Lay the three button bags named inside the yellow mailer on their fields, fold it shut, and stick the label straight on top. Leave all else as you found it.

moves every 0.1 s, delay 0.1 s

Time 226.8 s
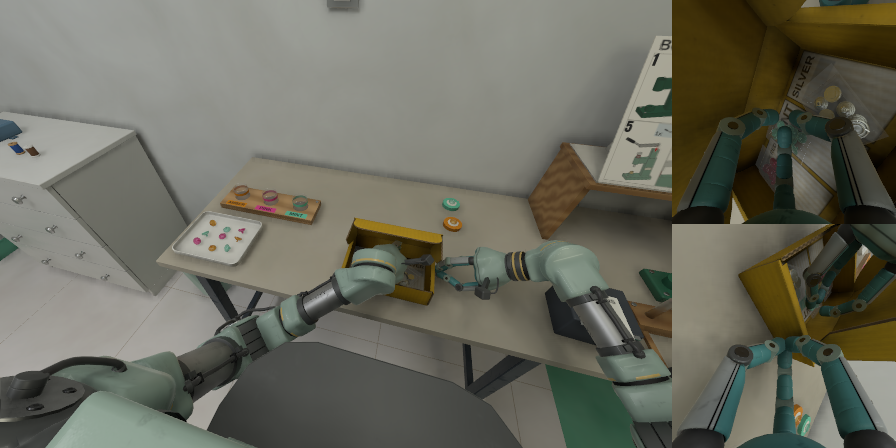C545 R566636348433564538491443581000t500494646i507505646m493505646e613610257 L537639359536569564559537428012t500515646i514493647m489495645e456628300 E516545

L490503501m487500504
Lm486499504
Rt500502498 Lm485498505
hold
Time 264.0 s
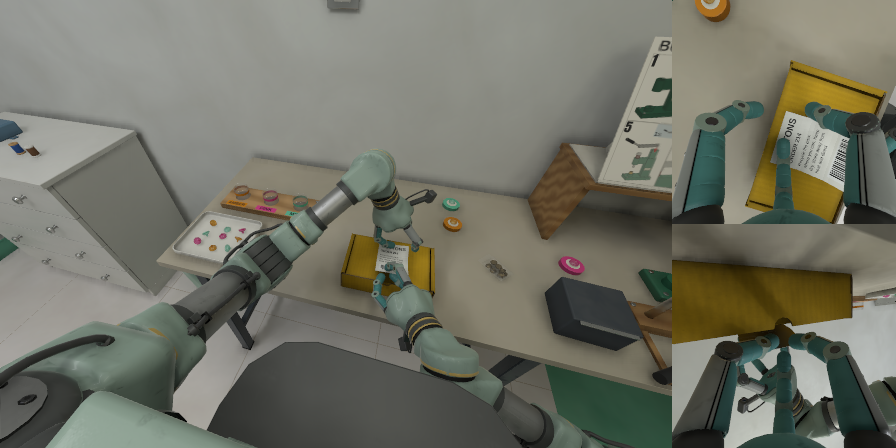C545 R530626338480533592417444502014t500485647i513507646m487508647e599625249 L544625364542591504551480416053t500536646i530483647m472483646e465600327 E516545

R498499496 L493514499
R498500494 L493514499
R497500494 Lm467482502
R497500493 L495513500
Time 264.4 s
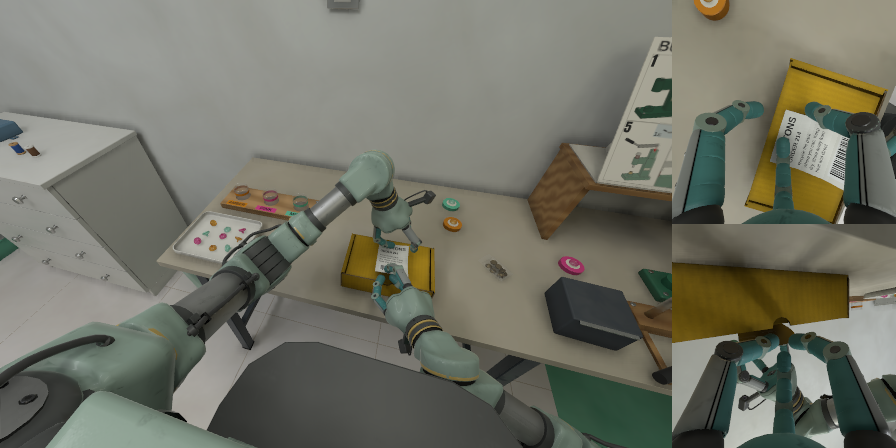C545 R530626337480533592417444502014t500485647i513507646m487508647e599626248 L543626365543590504550480416051t500536646i530483647m474484645e465601327 E516545

R497500492 Lm465482501
R497500490 L496510500m464481501
R497499489 L498507500m463481501e503506496
R497499491 L498506499
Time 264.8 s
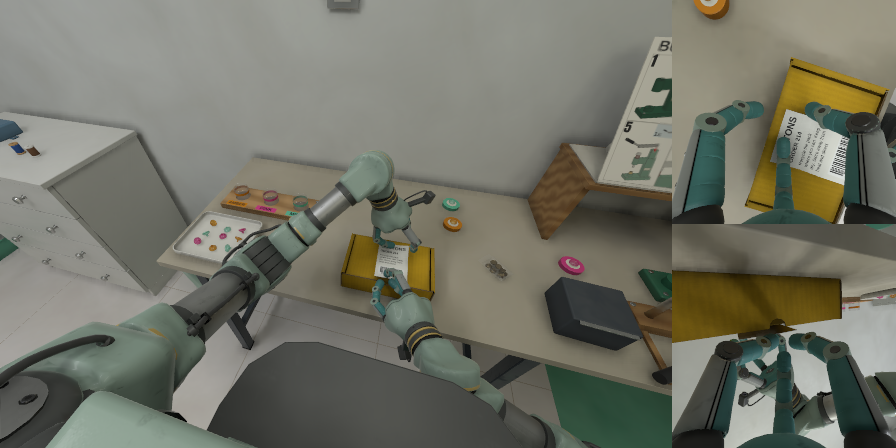C545 R529626334480533592417444502014t500485647i513507646m487508647e598627246 L543626365542590504551480416051t500536646i530483647m474484645e465600327 E516545

Lm464481501
Lm465482501
hold
Lm468484501
